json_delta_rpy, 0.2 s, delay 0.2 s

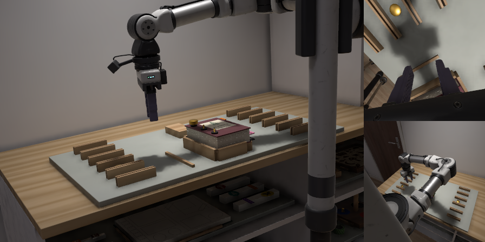R 528 418 140, 0 0 -100, 100 3 0, 38. Base. Camera -612 524 418, 95 -15 -26, -18 -98 -8

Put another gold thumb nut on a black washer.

{"arm": {"position": {"x": -8.1, "y": 19.4, "z": -11.4}, "rotation": {"roll": -0.1, "pitch": 0.2, "yaw": 21.7}}}
